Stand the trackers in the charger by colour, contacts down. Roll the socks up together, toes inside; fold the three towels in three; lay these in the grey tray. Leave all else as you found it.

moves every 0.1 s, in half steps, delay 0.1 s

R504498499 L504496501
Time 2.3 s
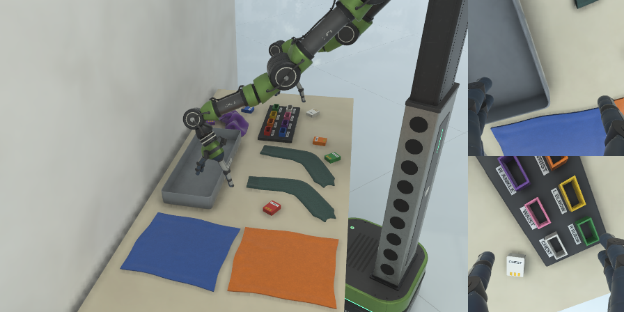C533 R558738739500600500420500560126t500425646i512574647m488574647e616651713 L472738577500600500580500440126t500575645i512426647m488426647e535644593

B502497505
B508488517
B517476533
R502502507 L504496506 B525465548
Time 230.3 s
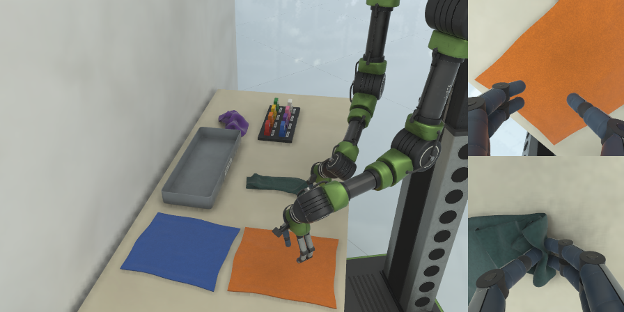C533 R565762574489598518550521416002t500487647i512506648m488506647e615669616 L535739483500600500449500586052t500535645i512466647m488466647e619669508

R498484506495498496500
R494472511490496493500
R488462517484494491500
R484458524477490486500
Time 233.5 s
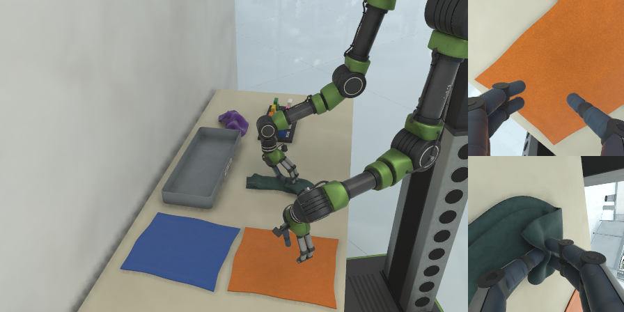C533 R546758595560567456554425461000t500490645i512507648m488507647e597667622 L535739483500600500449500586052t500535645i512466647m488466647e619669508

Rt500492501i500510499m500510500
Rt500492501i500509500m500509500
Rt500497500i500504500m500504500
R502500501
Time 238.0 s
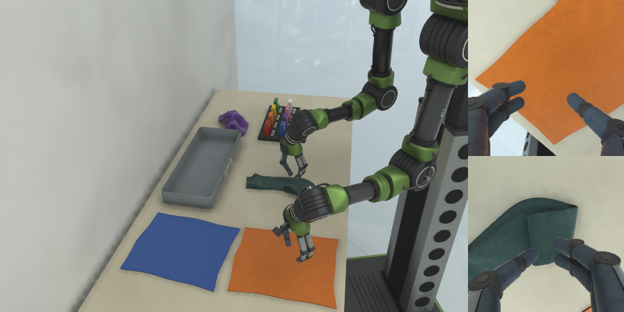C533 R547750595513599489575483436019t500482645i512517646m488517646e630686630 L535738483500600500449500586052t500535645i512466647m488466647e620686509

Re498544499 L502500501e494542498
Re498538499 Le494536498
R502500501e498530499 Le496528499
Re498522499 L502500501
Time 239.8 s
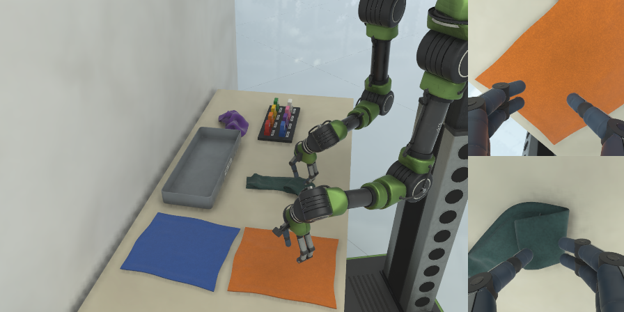C533 R555752590492599508571512431032t500475645i512524647m488524646e630695637 L535739483500600500449500586052t500535645i512466647m488466647e619696508

R518542489
R511540493
R505534497
R503528499
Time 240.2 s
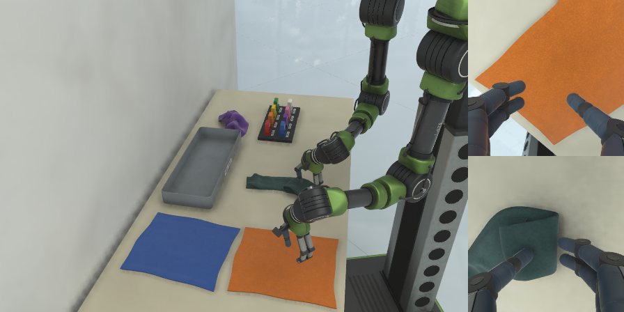C533 R558758587486598515568521430032t500475645i512524647m488524646e628696637 L535739483500600500449500586052t500535645i512466647m488466647e619696508

R502520501
R502514501
hold
hold
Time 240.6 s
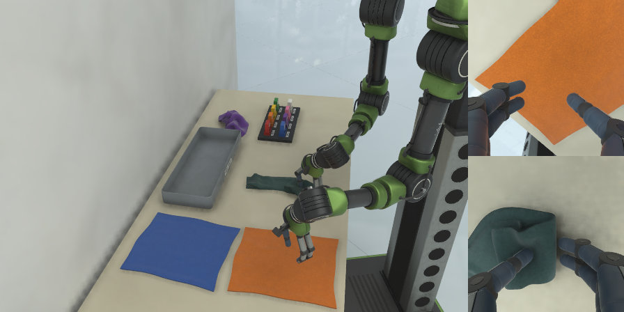C533 R558762587486598515568521430032t500475645i512524647m488524646e627696636 L535739483500600500449500586052t500535645i512466647m488466647e619696508

hold
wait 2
R501500503t500505500i500495500m500495500
R501500504
R498500506t500505500i500495500
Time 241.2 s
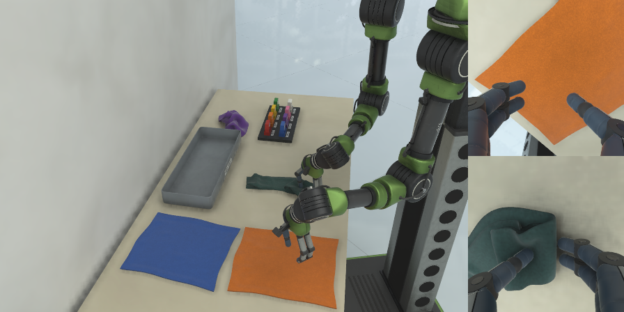C533 R558763587486598515569521430029t500476646i512522647m488522646e627696636 L535739483500600500449500586052t500535645i512466647m488466647e619696508

R498500508499498502500t500505500i500495500m500495500
R495500509t500505500i500495500m500495500
Rt500505500i500495500m500495500
R498500508t500506500i500495500m500495500
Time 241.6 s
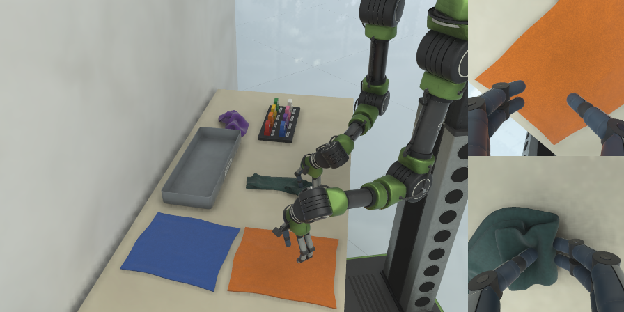C533 R557762588485598515569521431018t500481646i512516647m488517647e628696636 L535739483500600500449500586052t500535645i512466647m488466647e619696508

R498502506t500505500i500495500m500495500
Rt500506500i500495500m500495500
Rt500506500i500494500m500495500
Rt500501500i500494500m500494500
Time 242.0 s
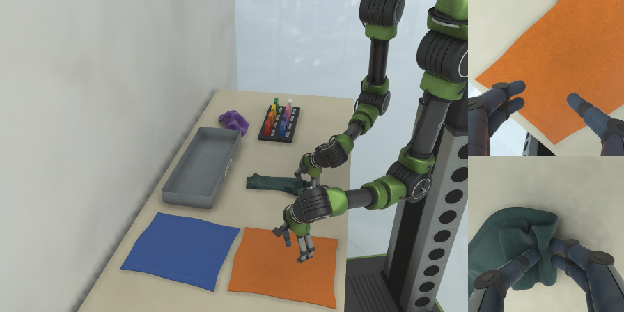C533 R557762589485598515569521431009t500486646i512512647m488512647e628696637 L535739483500600500449500586052t500535645i512466647m488466647e619696508

Ri500493499m500494500
Ri500492499m500494500
Rt500501499i500492499m500493499
Ri500492499m500493499
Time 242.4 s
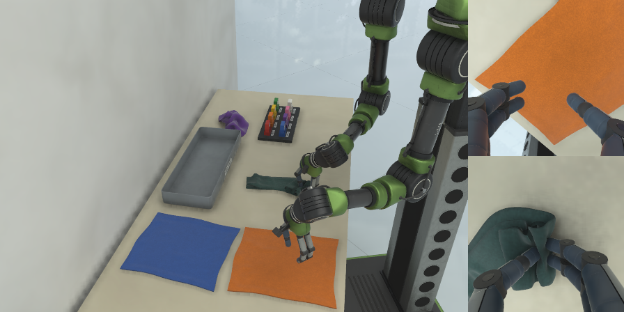C533 R557762589485598515569521431006t500485646i512507648m488507648e628696637 L535739483500600500449500586052t500535645i512466647m488466647e619696508

Rt500506498i500495498m500496498
Rt500512496i500493496m500493497
Rt500517494i500489494m500490495
Rm500489495
Rt500515494
R502502501
R501500503501500498500
R499494504499500496500
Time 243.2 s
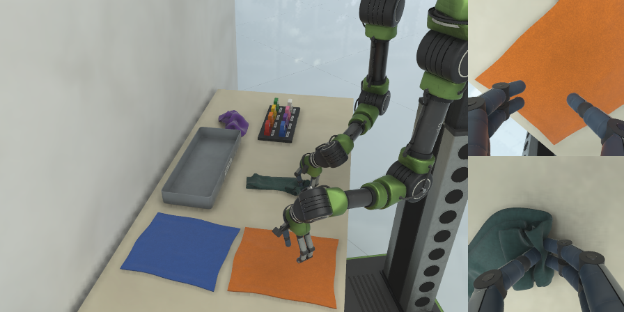C533 R557762589485598515569521431002t500486646i512505647m488505647e628696637 L535739483500600500449500586052t500535645i512466647m488466647e619696508

R494484506496498492500
R484472512489494488500
R478464516485490482500
R470462522480488479500
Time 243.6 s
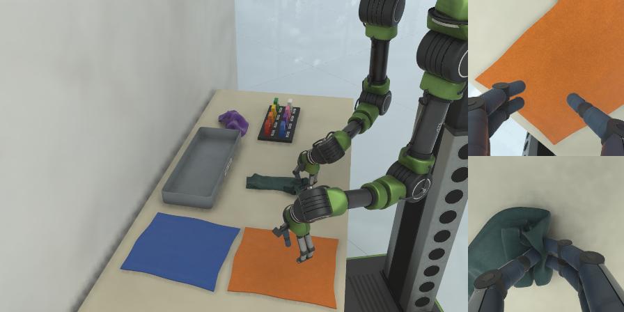C533 R555760590489599511571516431002t500486646i512505647m488505647e629696636 L535739483500600500449500586052t500535645i512466647m488466647e619696508

R465466522478484476500
R461472523478482476500
R459478523479480474500
R459482523479478474500
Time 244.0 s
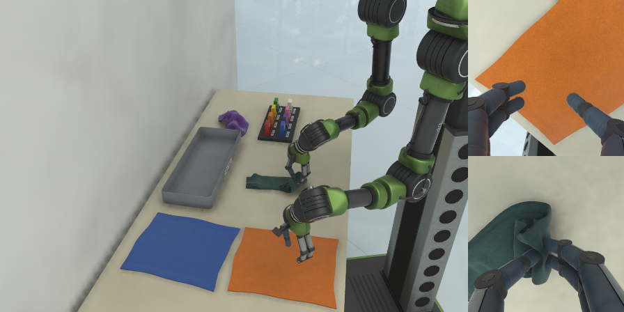C533 R550755593503600499578497437001t500486646i512505647m488505647e632696634 L535739483500600500449500586052t500535645i512466647m488466647e619696508

R459484523481478475500
R459488523481478473500
R458490520483478474500
R458494520484476472500
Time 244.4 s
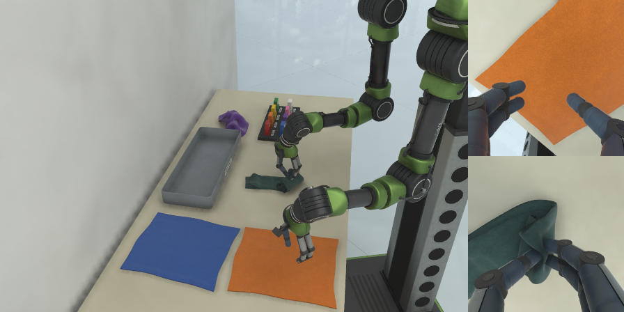C533 R543752596520597489583478449001t500487646i512505647m488505647e628696628 L535739483500600500449500586052t500535645i512466647m488466647e619696508

R455498521484476472500t500514494
R455500521486476472500
R453502523488476473500
R451504522488476471500
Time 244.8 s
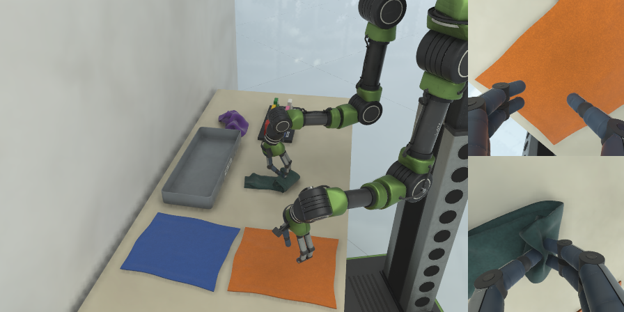C533 R536752599537592485584460463001t500487645i512505647m488505647e616697623 L535739483500600500449500586052t500535645i512466647m488466647e619696508

R451506522488476471500
R451508522489476469500
R453510521491478470500
R457512518493480470500
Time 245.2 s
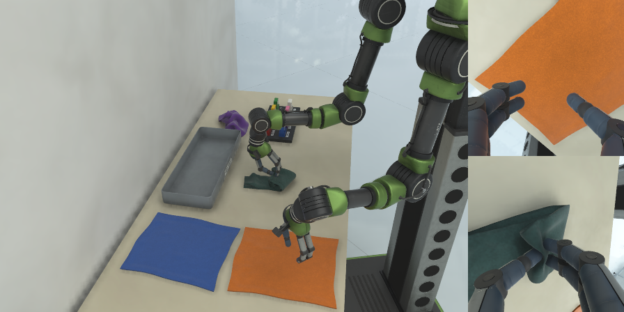C533 R529753603554583485579444477001t500487645i512505647m488505647e600695621 L535739483500600500449500586052t500535645i512466647m488466647e619696508

R463514516494484473500
R470516514495486477500
R480514510495490482500
R487510506497494489500
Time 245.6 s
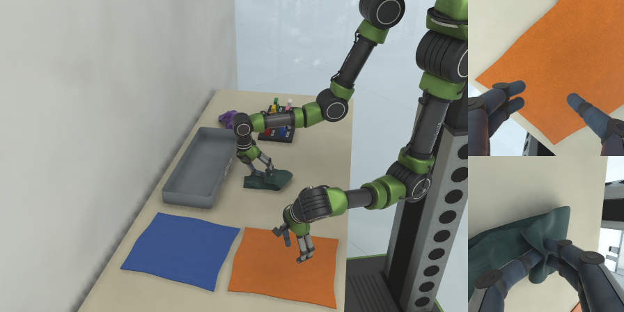C533 R523756605568572488571431487000t500487645i512505647m488505647e584690620 L535739483500600500449500586052t500535645i512466647m488466647e619696508

R494506504498496493500
hold
R502500501500500500500
R502498501
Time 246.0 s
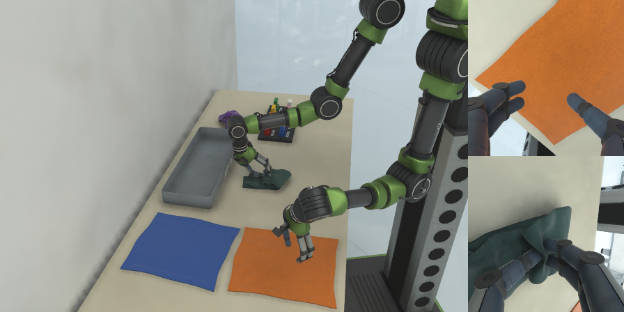C533 R521757606571569489568428489000t500487645i512505647m488505647e578688620 L535739483500600500449500586052t500535645i512466647m488466647e619696508

hold
hold
R499500502t500512495i500491495m500491495
R497502501t500505497i500499497m500500497
R495504503t500497500i500509499m500509499
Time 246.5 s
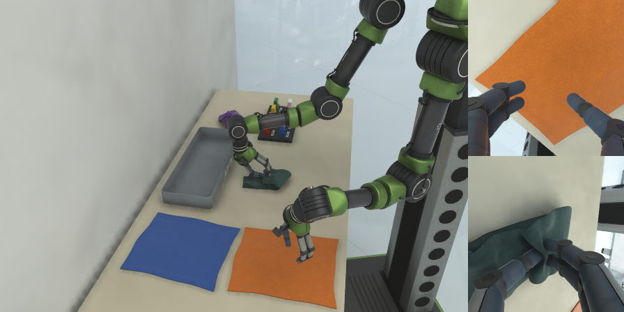C533 R521757606571569489569428489001t500487645i512505647m488505647e578688620 L535739483500600500449500586052t500535645i512466647m488466647e619696508

Rt500494501i500511500m500511500
R497502501t500493501i500511500m500510500
Rt500496500i500506500m500506500
Rt500499500i500502500m500502500
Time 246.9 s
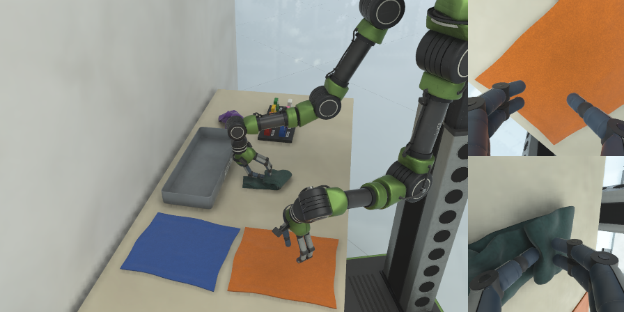C533 R520758606571569489568428489017t500482645i512516646m488516646e577687620 L535739483500600500449500586052t500535645i512466647m488466647e619696508

R502498501
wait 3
R497498501
R491496503499500502500
R480490504499500508500
R473484504501500515500
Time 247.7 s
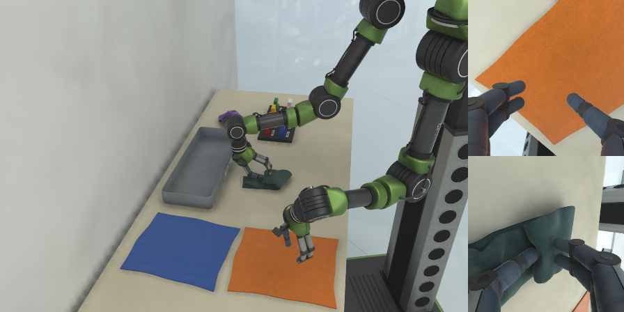C533 R520758606571570489569428489019t500482645i512517647m488517647e576687620 L535739483500600500449500586052t500535645i512466647m488466647e619696508

R480474504505500525500
R491468503506502533500
R501464503507504538500
R506466500507506538500
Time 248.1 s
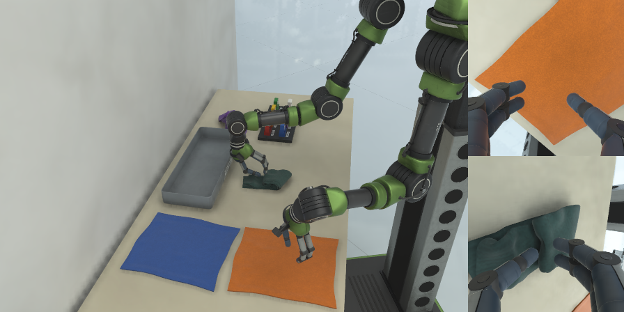C533 R516754607562578490577437487019t500482645i512517647m488517647e580689620 L535739483500600500449500586052t500535645i512466647m488466647e619696508

R511472499507508538500
R513478498507510536500
R520484498507512536500
R525486495507512536500
